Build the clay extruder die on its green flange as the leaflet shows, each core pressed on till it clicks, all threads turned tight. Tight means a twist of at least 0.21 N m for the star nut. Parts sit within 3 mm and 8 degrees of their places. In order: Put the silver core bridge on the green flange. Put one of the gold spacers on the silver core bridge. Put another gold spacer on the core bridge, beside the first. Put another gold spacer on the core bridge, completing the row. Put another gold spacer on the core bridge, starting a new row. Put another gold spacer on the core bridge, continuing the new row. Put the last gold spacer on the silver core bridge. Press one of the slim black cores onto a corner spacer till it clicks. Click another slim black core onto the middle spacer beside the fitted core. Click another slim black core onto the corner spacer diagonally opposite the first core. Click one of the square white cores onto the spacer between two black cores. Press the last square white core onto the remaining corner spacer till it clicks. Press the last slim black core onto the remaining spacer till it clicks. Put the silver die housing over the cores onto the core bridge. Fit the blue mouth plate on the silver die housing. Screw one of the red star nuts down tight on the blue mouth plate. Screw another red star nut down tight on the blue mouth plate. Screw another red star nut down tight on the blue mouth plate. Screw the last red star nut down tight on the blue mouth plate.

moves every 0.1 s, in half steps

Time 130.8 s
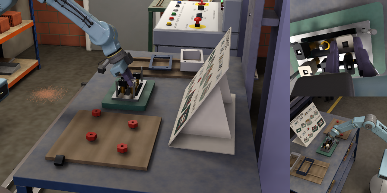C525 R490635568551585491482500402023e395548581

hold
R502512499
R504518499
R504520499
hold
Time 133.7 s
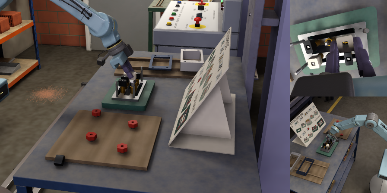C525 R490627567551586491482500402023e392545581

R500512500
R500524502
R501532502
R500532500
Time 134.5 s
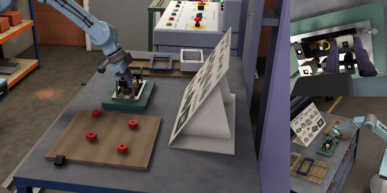C525 R490635568551585491482500402023e395548581

hold
R502512499
R504518499
R504520499
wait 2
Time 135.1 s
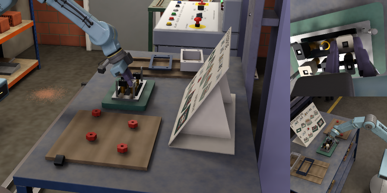C525 R490635568551585490482500402023e395548581

R502510500
R500500500
R498498500
hold
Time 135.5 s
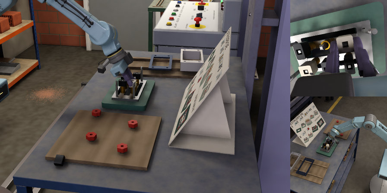C525 R490635568551586491482500402023e394548581

hold
hold
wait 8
R498484500
R498470500
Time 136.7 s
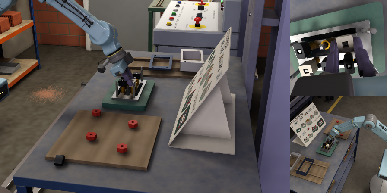C525 R490634568551586491482500402023e394547581

R498464500
R500470500
R500480502
hold
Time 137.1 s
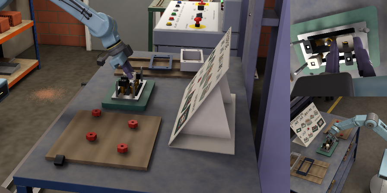C525 R489627568551586491482500402023e392545581

R500500500
hold
hold
hold
R502512500
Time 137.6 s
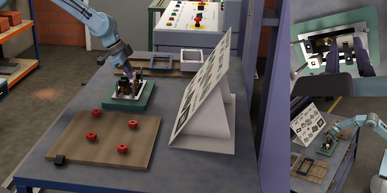C525 R490627568551586491482500402023e392545581

R502524499
R502532499
R500532500
R500528500
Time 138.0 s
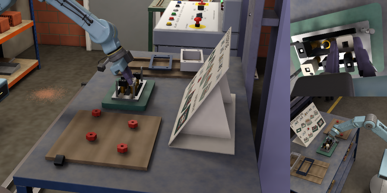C525 R490634568551586491482500402023e394547581

R500518500
R500506500
hold
hold
R502512499
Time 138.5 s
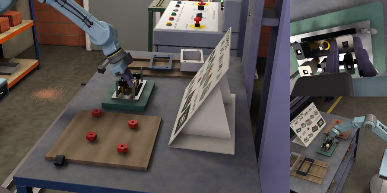C525 R490635567551585490482500402023e394548581

R504518499
R504520499
hold
hold
R502508500
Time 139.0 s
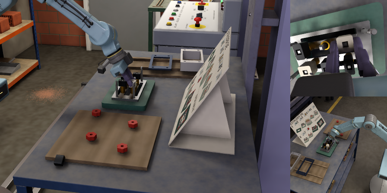C525 R490635567551585490482500402023e395548581

R500500500
R500498500
hold
hold
hold
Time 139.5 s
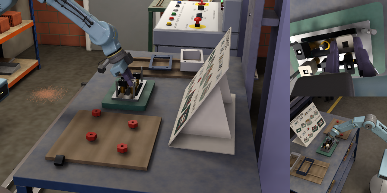C525 R490635567551586491482500402023e394548581

hold
hold
R500498500
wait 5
R500486500
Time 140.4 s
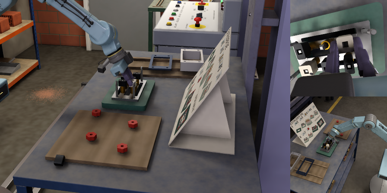C525 R490634567551586491482500402023e394548581

R500472500
R500464500
R500470500
R500482500
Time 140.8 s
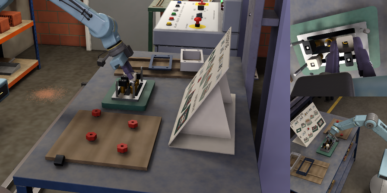C525 R490628567551586491482500402023e392545581

hold
hold
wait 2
R500512500
R500524502
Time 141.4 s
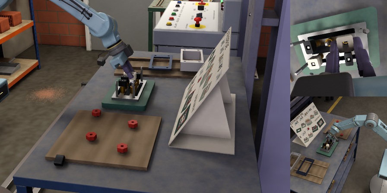C525 R490628567551586491482500402023e392545581

R500532500
R500532500
R500526500
R502516500
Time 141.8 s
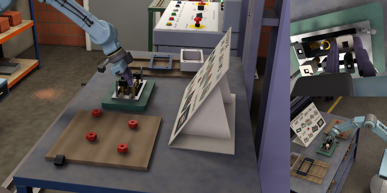C525 R490635568551586491482500402023e394548581

R500506500
R500506500
hold
hold
R502512500
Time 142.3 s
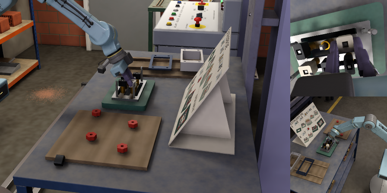C525 R490635568551585490482500402023e395548581

R504518499
R504520499
hold
hold
R502510500
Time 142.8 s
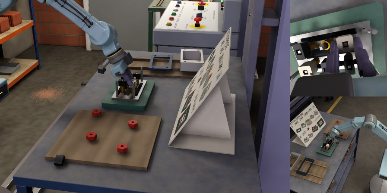C525 R490635568551585490482500402023e395548581

R500500502
R500498502
hold
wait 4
R500498500
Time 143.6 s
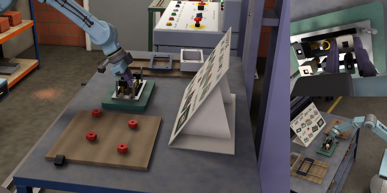C525 R490635568551586491482500402023e394548581

hold
hold
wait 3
R500486502
R500472502
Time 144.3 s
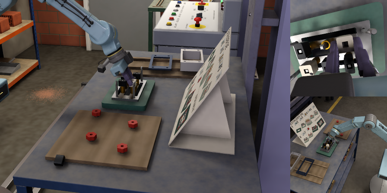C525 R490634568551586491482500402023e394547581

R498464501
R500468500500498500500
R500482498
R500494498
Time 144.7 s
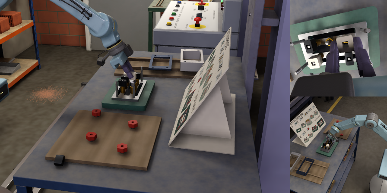C525 R490627568551586491483500402023e392545580

hold
hold
hold
R500512500
R500524500
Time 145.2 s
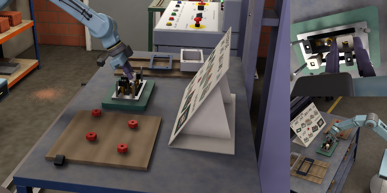C525 R490629568551586491483500402023e392545580

R500532500
R500530498
R500526500
R500518500
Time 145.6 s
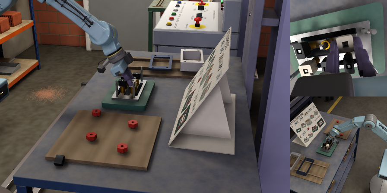C525 R490635568551586491483500402023e394548580

hold
hold
R504514501
R506522499
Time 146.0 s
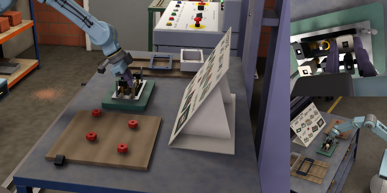C525 R490635568551585490482500402023e395548581

R504524499
hold
hold
R502510500
R500500500
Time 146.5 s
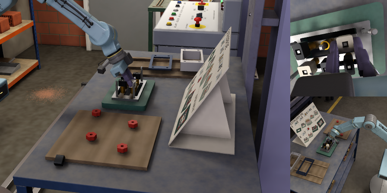C525 R490635568551586490482499402023e395548581

R500498502
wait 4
R500500500
R500502500500500500510
R500502500500500500506
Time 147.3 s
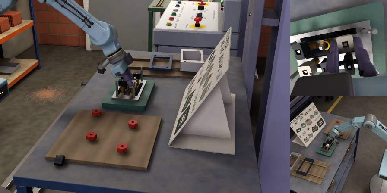C525 R490635568551586490482499402026e395548581

hold
hold
hold
R500498500
R500492502
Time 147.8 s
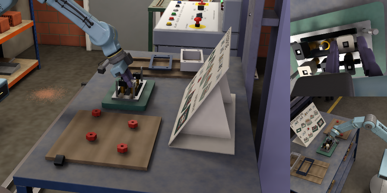C525 R490635568551586491482500402029e395548581

R500474500
R496460491502504500500
R483464457509516504500
R469478421517528508500
